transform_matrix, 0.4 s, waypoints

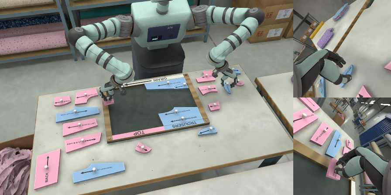R 484 -373 64, -3 -1 -100, -26 -96 2, 6, tips 14 28 105, 20 47 106, 6 47 105. L 519 261 53, 1 0 -100, -31 -95 0, 32, tips 13 -17 104, 20 -62 105, 5 -62 106. Base. Camera 1296 -328 990, -64 12 -76, 20 98 -1
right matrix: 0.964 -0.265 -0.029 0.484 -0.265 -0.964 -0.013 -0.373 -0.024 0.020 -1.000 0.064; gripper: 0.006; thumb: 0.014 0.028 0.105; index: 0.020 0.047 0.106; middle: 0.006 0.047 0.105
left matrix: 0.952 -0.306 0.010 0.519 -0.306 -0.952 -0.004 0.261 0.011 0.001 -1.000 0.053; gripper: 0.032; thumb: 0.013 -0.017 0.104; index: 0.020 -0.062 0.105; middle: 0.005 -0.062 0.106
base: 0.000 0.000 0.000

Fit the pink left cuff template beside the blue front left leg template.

right matrix: 0.963 -0.266 -0.032 0.461 -0.266 -0.964 -0.006 -0.285 -0.029 0.014 -0.999 0.064; gripper: 0.000; thumb: 0.014 0.032 0.104; index: 0.020 0.044 0.105; middle: 0.006 0.045 0.104
left matrix: 0.964 0.267 0.003 0.459 0.267 -0.964 0.002 0.323 0.003 -0.001 -1.000 0.053; gripper: 0.033; thumb: 0.013 -0.016 0.105; index: 0.020 -0.063 0.105
